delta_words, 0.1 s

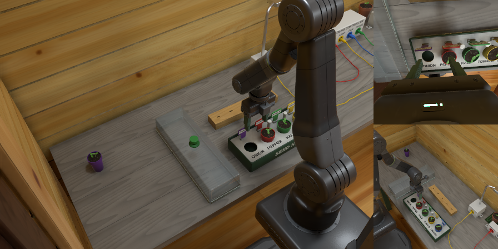R 190 938 873, 1 100 0, 85 -1 52, 68. Base. Camera 1077, -4 73 68, 100 6 0

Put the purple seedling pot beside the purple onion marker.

R left 56 up 6 near 6 tipaway 0 B500500500
